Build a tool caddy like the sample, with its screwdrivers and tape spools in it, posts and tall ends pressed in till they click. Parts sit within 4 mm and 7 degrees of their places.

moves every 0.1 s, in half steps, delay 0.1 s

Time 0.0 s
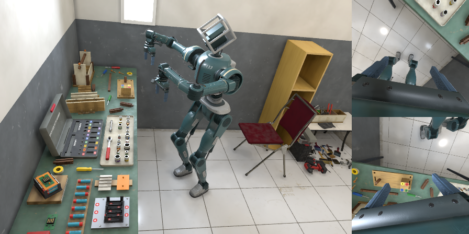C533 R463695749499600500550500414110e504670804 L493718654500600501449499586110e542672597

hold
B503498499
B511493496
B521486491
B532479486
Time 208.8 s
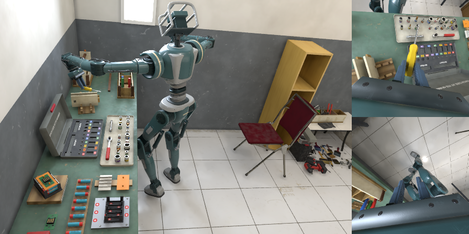C533 R512709800501596474598495483031e586658803 L361714661546586480476491403023e393658630

B542463464
B540465466
B536469470
B530474474
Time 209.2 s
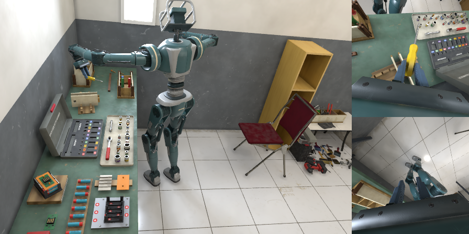C533 R523709823498596474596495473031e596658818 L358714700544586475466490406023e386658665

B524479479
B517486486
B509493493
hold
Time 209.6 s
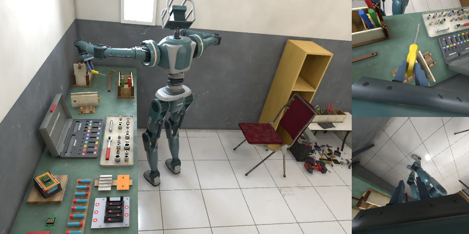C533 R529710835496596474594495468031e601658824 L358714721543586473461490408023e385658681

hold
hold
hold
hold
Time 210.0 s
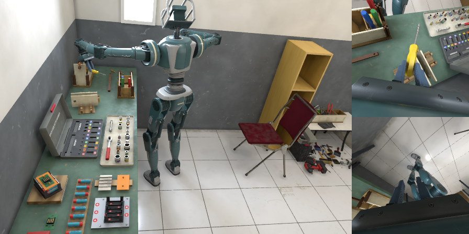C533 R529709834496596474594495467031e601658824 L358714721543586473461491408023e385658680

hold
hold
L509498504499496504500
L518494509496492509500
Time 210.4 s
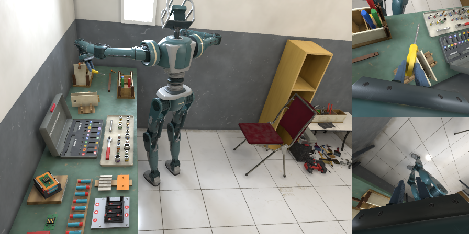C533 R529709835496596474594495467031e601658824 L358714721543586473462490408023e385658680

L524492512491486516500
L527492515487480521500
L529494517484476525500
L531494515484474525500
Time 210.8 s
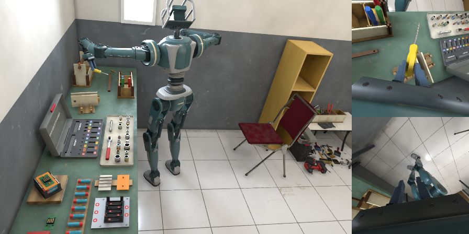C533 R529709835496596474594495467031e601658824 L363712724535589471474479406023e386657677

L533492516484474525500
L534490518484474525500
L538490520485476527500
L540490519485476527500
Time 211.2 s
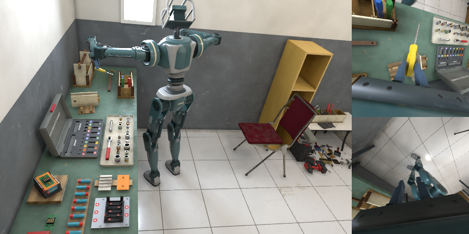C533 R529709835496596474594495467031e601658824 L370711727523591466497466406022e386656677

L542488521484474525500
L542488521484474525500
L544488520484476525500e495490529
L547488522484476525500e496478533
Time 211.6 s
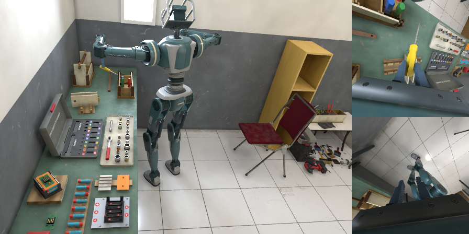C533 R529709835496596474594495467031e601658824 L379708732512590459521457412022e385655681

L547488522484474525500e496472543
L549488522484474525500e498462547
L549488522484474525500e501456553
L549488522485474527500e505456560
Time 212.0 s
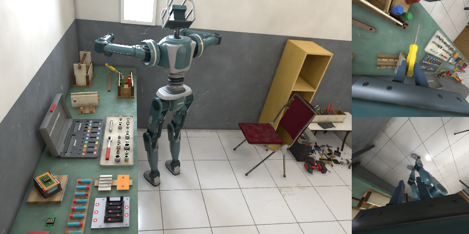C533 R529709835496596474594495467031e601658824 L389706736504586450544453423022e384647690

L549488524485474527500e507458562
L549488522484476525500e509464563
L547488522484476525500e514464565
L546488520485474527500e518466566
